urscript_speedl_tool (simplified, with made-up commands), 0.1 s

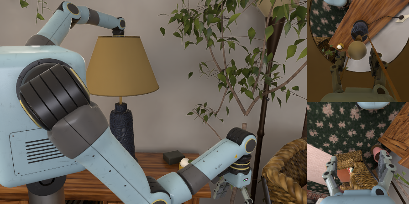R 256 542 707, -1 100 -1, -47 0 88, 104. L -178 206 1444, 5 100 -4, -60 6 80, 66. Camera 812, 0 27 96, 100 -1 0

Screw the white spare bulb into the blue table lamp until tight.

right: speedl(in_tool([0.000, 0.000, 0.000, 0.00, 0.00, 0.00]), a=5)
right: rq_move(0)
left: speedl(in_tool([-0.025, 0.032, -0.144, -0.15, 0.09, -0.09]), a=5)
left: rq_move(92)
